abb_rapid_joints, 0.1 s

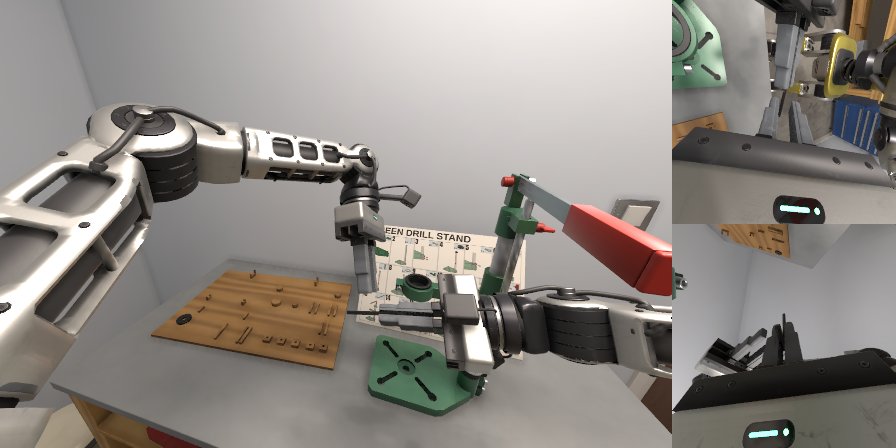R joints 108 35 -119 109 26 25 36, 404 66 267, -4 97 -23, -87 -15 -48, 4. L joints 124 23 -125 73 -22 97 -58, 422 104 298, -50 -27 -82, -87 16 48, 16. Torso joints 417. Base. Head 22 20. Camera 126 35 511, 87 36 -34, 38 -92 0
T_ROB_R: MoveAbsJ [107.8,35.0,-119.0,108.6,25.5,24.7,36.5], vmax, fine, tool0;
T_ROB_R: g_MoveTo 4.4;
T_ROB_L: MoveAbsJ [124.1,22.8,-125.4,73.0,-22.4,96.6,-57.6], vmax, fine, tool0;
T_ROB_L: g_MoveTo 15.8;
Set_torso [416.7];
Set_base [0.0,0.0,0.0];
Set_head [22.4,20.1];

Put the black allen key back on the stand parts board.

T_ROB_R: g_MoveTo 0.0;
T_ROB_L: MoveAbsJ [124.1,22.9,-125.5,74.1,-22.8,95.7,-57.2], vmax, fine, tool0;
